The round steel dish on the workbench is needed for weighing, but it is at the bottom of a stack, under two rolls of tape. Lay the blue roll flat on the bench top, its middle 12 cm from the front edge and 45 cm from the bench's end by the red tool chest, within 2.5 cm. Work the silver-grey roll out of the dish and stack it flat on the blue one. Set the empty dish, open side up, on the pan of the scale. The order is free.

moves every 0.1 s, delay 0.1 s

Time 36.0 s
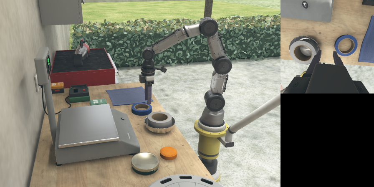C523 R513639545500600500477500597040e580545543

R521500452
R521501453
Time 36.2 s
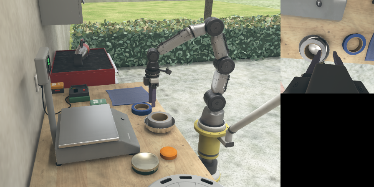C523 R517639535500600501477499597040e584545541

R520502456
R516506464
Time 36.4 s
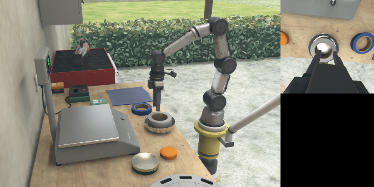C523 R522639525500600501477499597040e586545541

R512510473
R507512485
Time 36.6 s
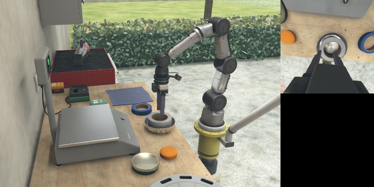C523 R525641518500600501477499597040e586545540

R502511494
hold
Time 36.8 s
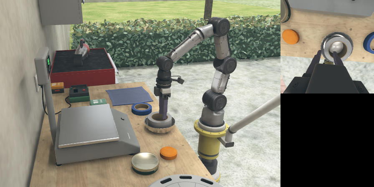C523 R526643515500600500477500597040e585545540

R500502500
hold
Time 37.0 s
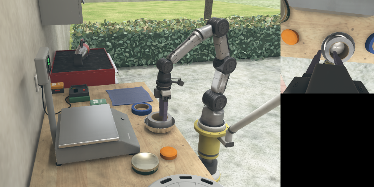C523 R526644515500600500477500597040e585545540

hold
R500506500
R500513500
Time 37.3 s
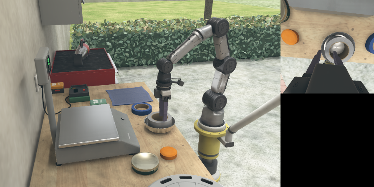C523 R526644515500600500477500597040e584545539

R500517500
R500517500
